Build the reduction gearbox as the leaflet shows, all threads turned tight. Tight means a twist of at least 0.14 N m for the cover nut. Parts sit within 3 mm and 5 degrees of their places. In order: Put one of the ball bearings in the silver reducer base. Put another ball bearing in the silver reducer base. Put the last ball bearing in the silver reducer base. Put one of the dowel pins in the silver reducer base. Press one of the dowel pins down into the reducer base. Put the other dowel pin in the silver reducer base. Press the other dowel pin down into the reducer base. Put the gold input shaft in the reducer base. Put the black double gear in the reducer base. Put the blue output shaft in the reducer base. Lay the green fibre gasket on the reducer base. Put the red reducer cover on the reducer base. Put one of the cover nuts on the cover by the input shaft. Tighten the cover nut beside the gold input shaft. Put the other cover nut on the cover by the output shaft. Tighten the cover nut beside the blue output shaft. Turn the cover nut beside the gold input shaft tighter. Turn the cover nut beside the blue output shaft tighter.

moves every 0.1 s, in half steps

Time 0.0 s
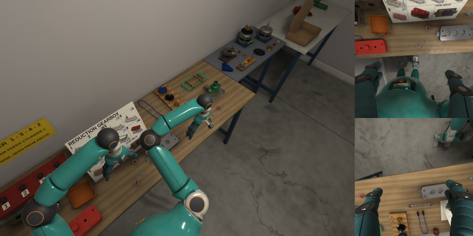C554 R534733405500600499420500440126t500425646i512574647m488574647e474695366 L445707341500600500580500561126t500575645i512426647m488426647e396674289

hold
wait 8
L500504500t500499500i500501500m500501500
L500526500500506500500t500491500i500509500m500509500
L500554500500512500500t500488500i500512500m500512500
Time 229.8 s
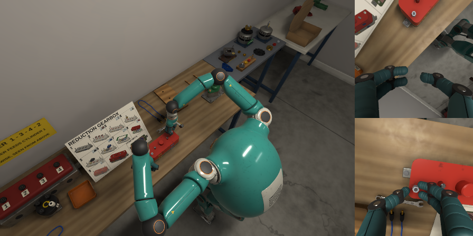C554 R497778432500600501442501419016t500483645i512516646m488516646e559690461 L465748354500600501599500489022t500520630i512481631m488481631e482711284

Ri500501500m500500501
R500498500500472500500i500499499m500498500
R500494500500426500500
R498494502500392502500i500499500
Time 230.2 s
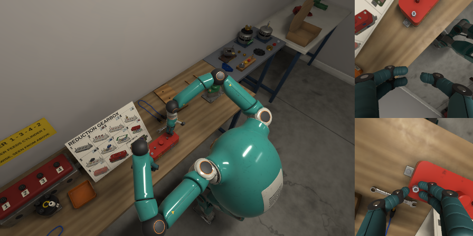C554 R497778432501600501473501404017t500482645i512516646m488517647e559692463 L465748354500600501599500489022t500520630i512481631m488481631e482711284

R498496502500382502500m500499500
R498500500500380502500
R498500500500378502500e496526516
R498500500502378502500
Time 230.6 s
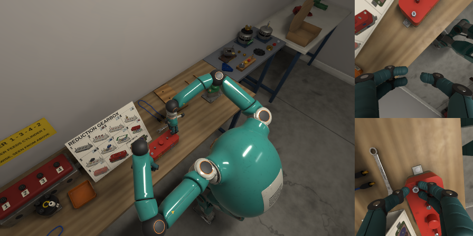C554 R497777433500600500558500419017t500482645i512516647m488516647e559698468 L465748354500600501599500489022t500520630i512481631m488481631e482711284

R498500498502380502500
R500504498500380502500t500505500i500495500m500495500
R500504498500378502500
R500504498502406502500i500495500m500494500e498512504
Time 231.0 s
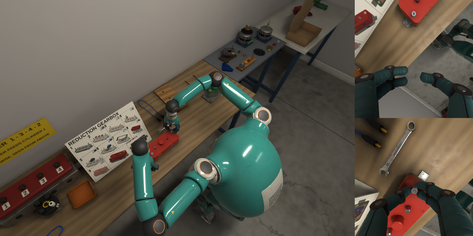C554 R496778432500600500600500492009t500486645i512512647m488512647e559704471 L465748354500600501599500489022t500520630i512481631m488481631e482711284

R500502498502454500500t500505500i500495500m500494500
Rt500499500i500495500m500499500
Rt500499500i500495500
R500502500t500502499i500499499m500497499
Rt500507498i500498498m500494498
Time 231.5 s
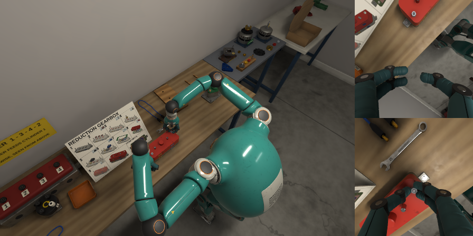C554 R496778432500600501600500503006t500486646i512507647m488511647e558704471 L465748354500600501599500489022t500520630i512481631m488481631e482711284

R500502500500508500500t500510497i500496498m500492498
R500502500500546500500t500510496i500496498m500492497
R500502502498590498500m500492497
R502502502498612498500
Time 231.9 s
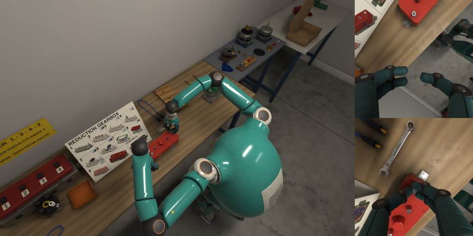C554 R496778432500600500595500470000t500490645i512503644m488510647e558702470 L465748354500600501599500489022t500520630i512481631m488481631e482711284

R502502502500616498500t500507497m500491496
R502500502500616498500i500499500
R502502502500618498500
R502502502500616498500t500503499i500501501m500493497e504470482
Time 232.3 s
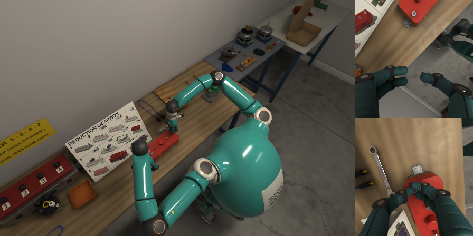C554 R497778432500600500540500408000t500492644i512503644m488509647e559697468 L465748354500600501599500489022t500520630i512481631m488481631e482711284

R502502502500616498500
R502504502498616498500
R504504502498608498500m500495499
R502504500500568500500i500502501
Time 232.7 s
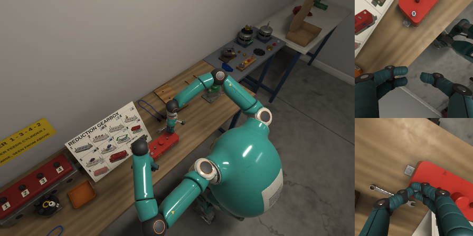C554 R497778432500600500460500408000t500492644i512503644m488506645e559691464 L465748354500600501599500489022t500520630i512481631m488481631e482711284

hold
R500506500500504498500
Rt500502500i500501501
hold
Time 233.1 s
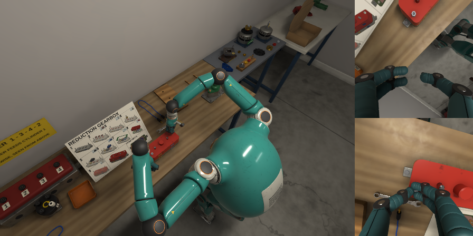C554 R497777432500600500449500414000t500492644i512503644m488506646e559690463 L465748354500600501599500489022t500520630i512481631m488481631e482711284

L500502504
R500504502t500499500i500504501m500501500 L501508526498496500500
R500502502t500494501i500510502m500506501 L501516550498490500500
R500492502t500491501i500513502m500509501 L501526576500480500500
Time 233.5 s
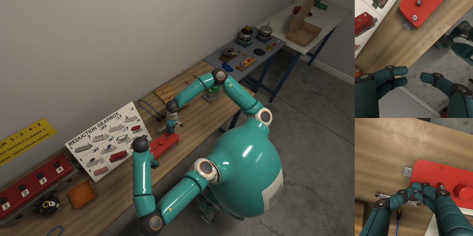C554 R497777432500600500449501414000t500492644i512503645m488507646e559691463 L465749357500600500600500491022t500520630i512481631m488481631e478709288

R500480500t500492501i500513502m500509501 L504532590502472500500
R506460502i500511502m500507501 L506538592500468500500
R518448510i500504500m500503500 L504540588500464500500
R548446525500498502500i500501500 L506546584502464500500
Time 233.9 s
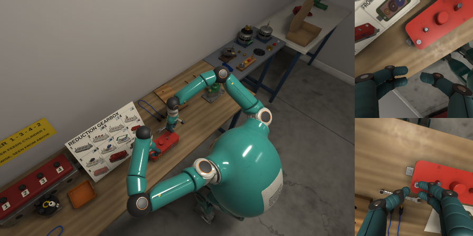C554 R499770433501600500449501414016t500483646i512517647m488516647e563687463 L466758378500600500599500516022t500520630i512481631m488481631e466708304

R577452539i500499500 L506556580502464500500
R593460548500498500500 L505566564500470500500
R599470550 L503572544500478500500
R599478550500498498500e597474544 L500560522502486500500e490508522
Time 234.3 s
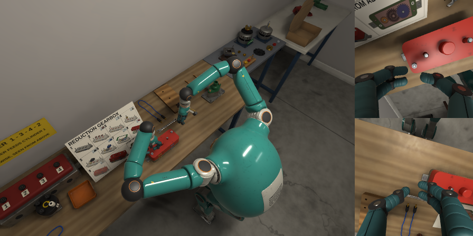C554 R515762442500600500450500413016t500483646i512516647m488516646e581678474 L467769391501600499594500535022t500520630i512481631m488481631e459711318

R599478550502496498500 L500542506
R599480552e605502548 L500520500502498502500
R599482552500496500500e609524556
R601486552e613540556 L500500500500500500500
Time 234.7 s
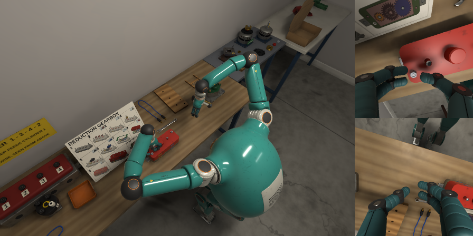C554 R539757454499600500452500412016t500483646i512516647m488516646e604678484 L467777393500600501592500540022t500520630i512481631m488481631e458711319

R599484552500498498500e613540542
R599486552500496498500e615548532
R599486552
R601486554502498498500
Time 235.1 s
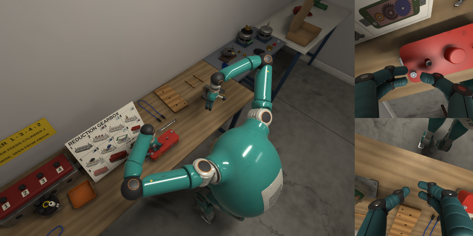C554 R560754464499600500454500411016t500483646i512516647m488516646e630688492 L467777393500600501592499540022t500520630i512481631m488481631e458712319

R601486554502498498500e616556498
R599488552502496498500e614560490
R599488554e612556476
R599488552500498500500
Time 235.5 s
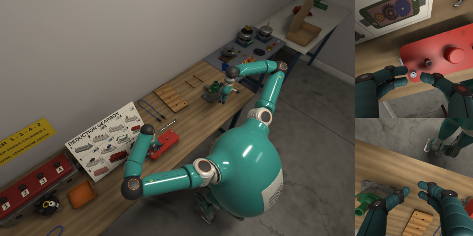C554 R582751476500600501456500410016t500483646i512516647m488516646e655700489 L467777393500600501592500539022t500520630i512481631m488481631e458711319

R599490552500498500500
R599488552502498498500
R595488550502498498500
R579492542
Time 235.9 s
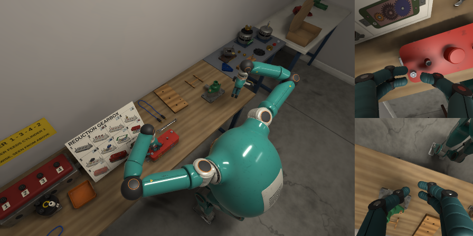C554 R603749486500600500458500409016t500483646i512516647m488516646e675713479 L467777393500600501592500539022t500520630i512481631m488481631e458711319

R557494533e537518465
R530496517
hold
hold
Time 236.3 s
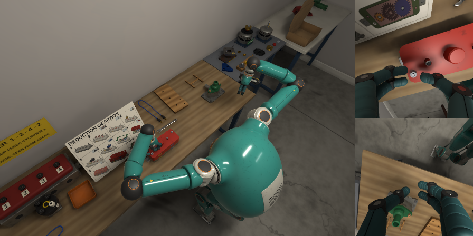C554 R611748491500600500458500409016t500483646i512516647m488516646e680715474 L467777393500600500592500539022t500520630i512481631m488481631e458711319

hold
hold
hold
L502504500500516500500
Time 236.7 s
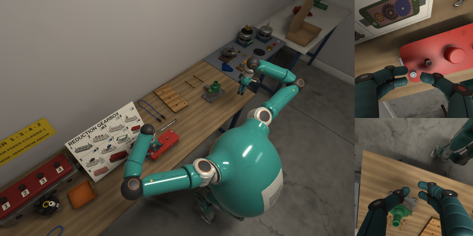C554 R611748491500600500458500409016t500483646i512516647m488516646e679715474 L467777393500600500592500538022t500520630i512481631m488481631e458711319

L502508498500530500500
L502510498500536500500
L500512498500532500500
L500514500500520500500
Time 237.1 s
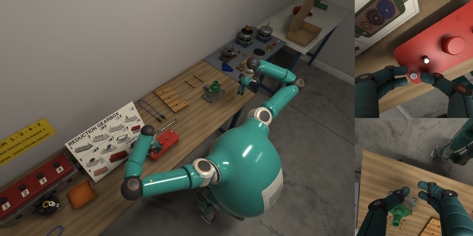C554 R611748491500600500458500409016t500483646i512516647m488516646e679715474 L467779392500600500599500515022t500520630i512481631m488481631e458712319

L500516500
hold
L500504500
hold
Lt500495500i500505500m500505500
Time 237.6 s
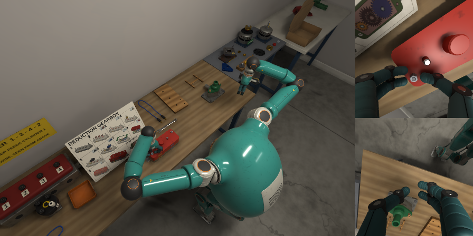C554 R611748491500600500458500409016t500483646i512516647m488516646e679715474 L467781393500600500599500514022t500520630i512481631m488481631e458713319

hold
Lt500495500i500505500m500505500
Lt500497500i500505500m500505500
Lt500497500i500505500m500505500
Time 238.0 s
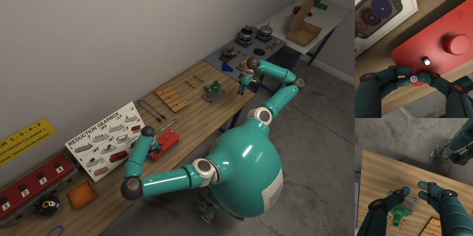C554 R611748491500600500458500409016t500483646i512516647m488516646e679715474 L467781393500600500599500514010t500514630i512488631m488487631e458713319

Lt500497500i500505500m500505500
Lt500501500i500505500m500501500
Li500505500
Lt500499499i500500499m500502499
Lt500490495i500505496m500509496
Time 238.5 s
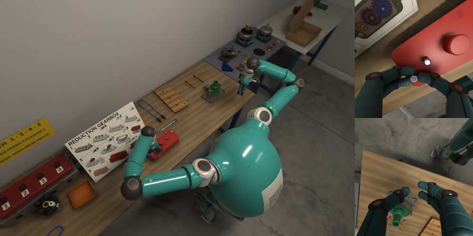C554 R611748491500600500458500409016t500483646i512516647m488516646e679715474 L467781393500600500599500514007t500514630i512493631m488488631e458713319

Lt500483489i500511492m500515491
Lt500479484i500515489m500519487
L500500500500508500500i500511493
L500500500500522500500t500479484i500508496m500523486
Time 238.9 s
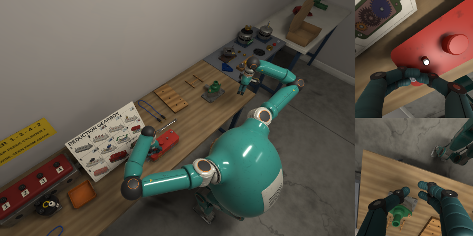C554 R611748491500600500458500409016t500483646i512516647m488516646e679715474 L467781393500600500599500514000t500511629i512502624m488488631e458713319

L500500500500534500500
L500500500500538500500t500478483i500507496m500524485
L500502500500540500500i500508495m500525484
L500502500500540500500
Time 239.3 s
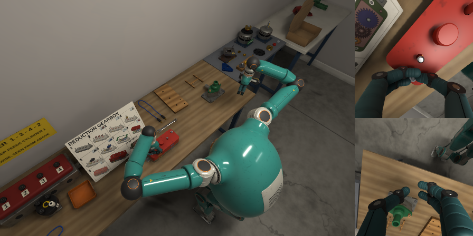C554 R611748491500600500458500409016t500483646i512516647m488516646e679715474 L468781393500600500599500487000t500511630i512503625m488487632e458713319

L500502500500530500500
L498502500500516500500
hold
L498502500
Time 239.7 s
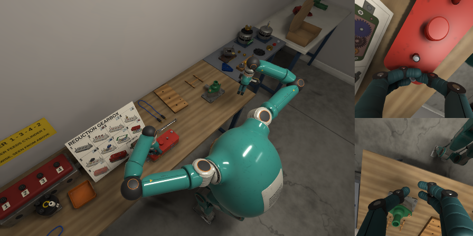C554 R611748491500600500458500409016t500483646i512516647m488516646e679715474 L468781392500600500596500473000t500511630i512504625m488487632e458713319

hold
L498502500500508498500
L500502500500524498500
L500502500500534500500
